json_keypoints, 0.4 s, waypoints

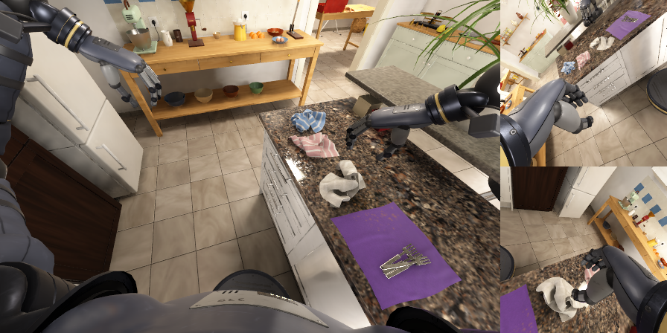R 453 -258 233, 0 1 -100, 51 86 0, 55, tips 15 11 124, 21 82 125, 4 82 125, -13 82 122, -28 84 109. L 492 319 313, 0 0 -100, -34 94 0, 30, tips 15 -25 124, 21 -69 125, 4 -69 125, -12 -70 122, -28 -72 109. Base. Head 6 52. Camera 125 7 544, 62 6 -78, 10 -100 0
{"right": {"points": [453.1, -258.8, 353.2, 433.5, -290.4, 233.1, 472.2, -225.8, 233.4], "thumb": [14.7, 11.3, 124.0], "index": [21.2, 81.5, 125.3], "middle": [3.9, 81.8, 125.1], "ring": [-12.7, 82.1, 121.6], "little": [-27.8, 83.9, 109.3]}, "left": {"points": [491.9, 318.8, 433.1, 483.3, 342.2, 313.1, 500.3, 295.4, 313.1], "thumb": [15.1, -24.5, 124.4], "index": [20.9, -69.4, 125.5], "middle": [4.1, -69.1, 125.3], "ring": [-12.4, -70.0, 121.7], "little": [-27.6, -71.9, 109.1]}, "base": [0.0, 0.0, 0.000], "head": [0.100, 0.902]}

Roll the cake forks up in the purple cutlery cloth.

{"right": {"points": [452.9, -259.2, 353.3, 433.3, -290.8, 233.1, 472.0, -226.2, 233.4], "thumb": [14.8, 11.4, 124.0], "index": [21.2, 81.7, 125.3], "ring": [-12.6, 82.0, 121.5], "little": [-27.8, 84.1, 109.2]}, "left": {"points": [491.4, 318.7, 433.1, 483.1, 341.7, 313.1, 500.3, 295.8, 313.1], "thumb": [15.2, -24.5, 124.5], "index": [20.9, -69.4, 125.1], "middle": [4.1, -68.4, 124.9], "ring": [-12.4, -69.9, 121.7], "little": [-27.6, -72.6, 109.1]}, "base": [0.0, 0.0, -0.027], "head": [0.098, 0.902]}
